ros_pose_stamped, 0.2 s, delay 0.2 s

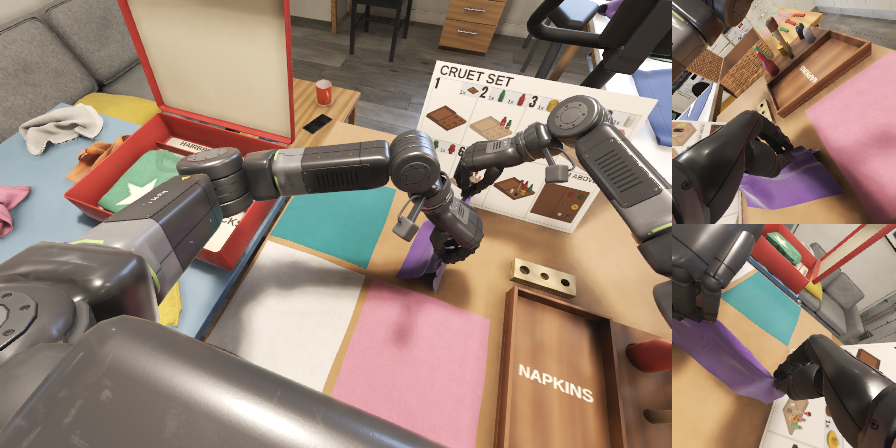R 569 -97 106, -1 1 -100, 3 100 1, 0, tips 15 38 125, 22 49 125, 4 48 126, -13 47 122, -27 49 109. L 392 -75 107, 0 0 -100, 2 100 0, 0, tips 14 -43 123, 22 -54 126, 4 -54 124, -13 -48 122, -28 -51 109. Base. Head 20 54. Camera 82 24 608, 51 20 -84, 34 -94 -2
right_pose: {position: {x: 0.5694, y: -0.0975, z: 0.1063}, orientation: {x: -0.017, y: -1.000, z: -0.003, w: 0.003}}
right_gripper: {position: 0.0000}
right_thumb: {thumb_x: 0.0152, thumb_y: 0.0375, thumb_z: 0.1254}
right_index: {index_x: 0.0220, index_y: 0.0494, index_z: 0.1254}
right_middle: {middle_x: 0.0044, middle_y: 0.0479, middle_z: 0.1258}
right_ring: {ring_x: -0.0128, ring_y: 0.0468, ring_z: 0.1220}
right_little: {little_x: -0.0272, little_y: 0.0486, little_z: 0.1092}
left_pose: {position: {x: 0.3921, y: -0.0753, z: 0.1068}, orientation: {x: 0.012, y: 1.000, z: -0.002, w: 0.001}}
left_gripper: {position: 0.0000}
left_thumb: {thumb_x: 0.0143, thumb_y: -0.0427, thumb_z: 0.1229}
left_index: {index_x: 0.0219, index_y: -0.0538, index_z: 0.1257}
left_middle: {middle_x: 0.0036, middle_y: -0.0535, middle_z: 0.1245}
left_ring: {ring_x: -0.0126, ring_y: -0.0483, ring_z: 0.1215}
left_little: {little_x: -0.0278, little_y: -0.0508, little_z: 0.1095}
base: {forward: 0.0000, left: 0.0000, turn_left: 0.000}
head: {pan: 0.351, tilt: 0.948}

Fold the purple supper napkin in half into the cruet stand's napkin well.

right_pose: {position: {x: 0.5585, y: -0.0910, z: 0.1451}, orientation: {x: -0.014, y: -1.000, z: -0.003, w: 0.003}}
right_thumb: {thumb_x: 0.0172, thumb_y: 0.0617, thumb_z: 0.1158}
right_index: {index_x: 0.0195, index_y: 0.0358, index_z: 0.1198}
right_middle: {middle_x: 0.0051, middle_y: 0.0410, middle_z: 0.1227}
right_ring: {ring_x: -0.0128, ring_y: 0.0476, ring_z: 0.1220}
right_little: {little_x: -0.0271, little_y: 0.0485, little_z: 0.1092}
left_pose: {position: {x: 0.3778, y: -0.0837, z: 0.1452}, orientation: {x: 0.013, y: 1.000, z: -0.001, w: 0.000}}
left_thumb: {thumb_x: 0.0169, thumb_y: -0.0579, thumb_z: 0.1167}
left_index: {index_x: 0.0201, index_y: -0.0428, index_z: 0.1214}
left_middle: {middle_x: 0.0041, middle_y: -0.0491, middle_z: 0.1225}
left_ring: {ring_x: -0.0126, ring_y: -0.0481, ring_z: 0.1214}
left_little: {little_x: -0.0277, little_y: -0.0508, little_z: 0.1095}
head: {pan: 0.348, tilt: 0.948}
